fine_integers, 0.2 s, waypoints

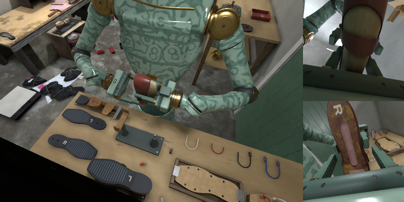R 337 15 1037, 1 100 0, 97 -1 -24, 88. L 343 19 1062, -1 -100 0, 97 -1 -25, 53. Base. Camera 686 163 1498, -56 -16 -81, -32 95 3
33723,1502,103698,-13197,-10258,-10365,8800,34279,1895,106158,10875,13837,-13982,5343,0,0,0

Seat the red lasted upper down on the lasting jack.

33674,2892,103759,-13222,-10264,-10368,8800,34256,1896,106238,10865,13836,-13995,4462,15,8,0
